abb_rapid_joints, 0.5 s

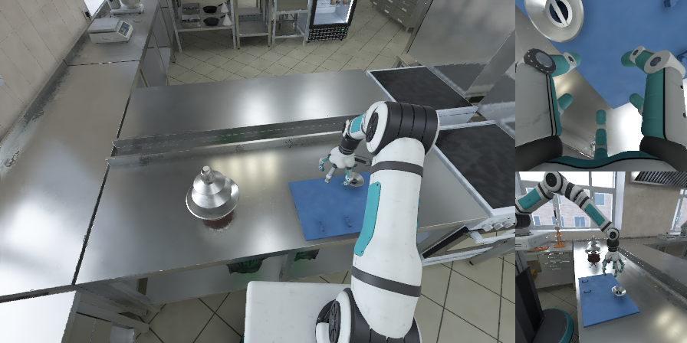R joints 13 54 81 2 44 -116, 673 -131 985, 2 2 -100, -21 98 1, 95, tips 0 -56 147, 52 -17 147, 32 45 147, -32 45 147, -53 -17 146. Torso joints 854. Base. Camera 20 188 1794, 63 2 -78, 3 -100 0
MoveAbsJ [12.7,53.9,81.3,1.7,43.9,-116.1], vmax, fine, tool0;
g_MoveTo 94.7;
Set_thumb [0.0,-55.7,146.7];
Set_index [52.5,-17.0,146.6];
Set_middle [32.4,44.9,146.7];
Set_ring [-32.3,44.5,146.7];
Set_little [-52.8,-17.3,146.4];
Set_torso [853.5];
Set_base [0.0,0.0,0.0];

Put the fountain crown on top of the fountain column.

MoveAbsJ [20.6,65.6,63.7,0.6,50.4,-123.3], vmax, fine, tool0;
g_MoveTo 95.4;
Set_thumb [0.0,-55.5,146.7];
Set_index [52.9,-17.0,146.6];
Set_middle [32.9,44.7,145.9];
Set_ring [-32.5,44.9,146.7];
Set_little [-53.2,-17.0,146.8];
Set_base [-0.2,-0.2,0.0];
